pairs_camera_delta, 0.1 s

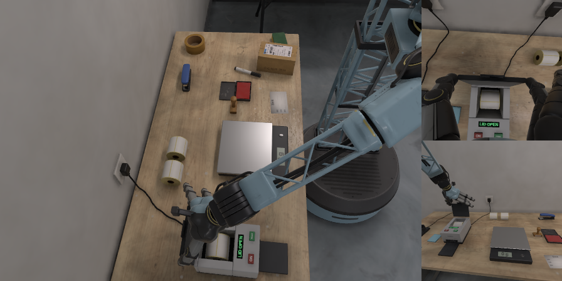R -66 258 923, -44 44 78, 11 -84 53, 148, tips 0 -86 176, 30 125 157, 0 86 178, -30 125 157. Camera 1901, -7 -54 -84

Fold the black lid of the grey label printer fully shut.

position x=+0 y=+0 z=+0 grip=-16 thumb thumb_x=+0 thumb_y=+3 thumb_z=+2 index index_x=+0 index_y=-5 index_z=+5 middle middle_x=+0 middle_y=-9 middle_z=+3 ring ring_x=+0 ring_y=-6 ring_z=+5
